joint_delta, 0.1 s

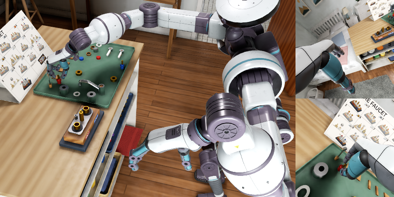R joints 116 24 -83 74 51 -66 54, 976 -40 897, 6 0 -100, 100 2 6, 10, tips 21 37 153, 23 80 155, 8 54 93. L joints 15 78 72 104 87 -108 3, 451 679 1229, 1 0 -100, -100 0 -1, 119, tips 21 14 152, 30 -130 154, 6 -130 154. Torso joints 353. Camera 505 1171 1927, 0 -73 -68, -100 -6 6

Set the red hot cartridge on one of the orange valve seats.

R500500500500500500500494t500504500i500496500m500500500
